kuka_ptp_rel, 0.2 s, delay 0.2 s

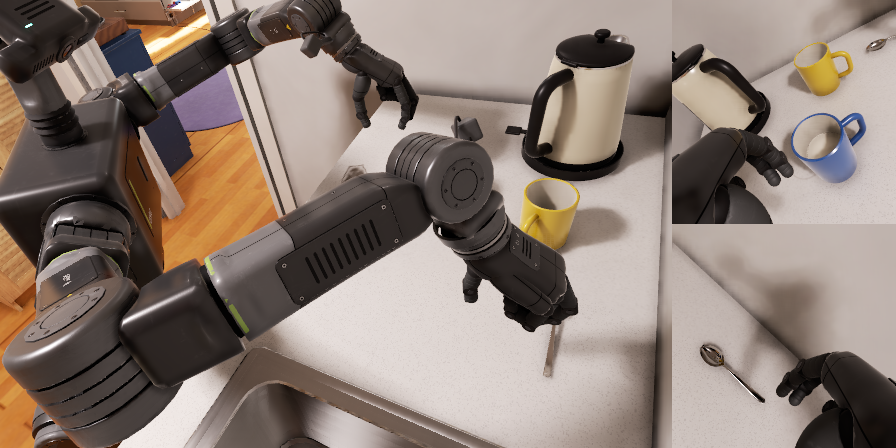R joints -31 120 41 82 -86 72 -129, 535 -475 141, -8 14 -99, 81 -56 -15, 62, tips 15 8 124, 24 85 125, 6 86 125, -10 40 66, -22 39 60. L joints 105 16 -76 82 -102 75 -141, 554 -50 152, -5 -9 -99, -86 51 -1, 52, tips 15 -13 124, 24 -80 125, 6 -80 125, -10 -40 66, -21 -39 60. Torso joints 227. Camera 322 -730 595, 11 72 -69, 94 -30 -16

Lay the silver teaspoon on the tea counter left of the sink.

END
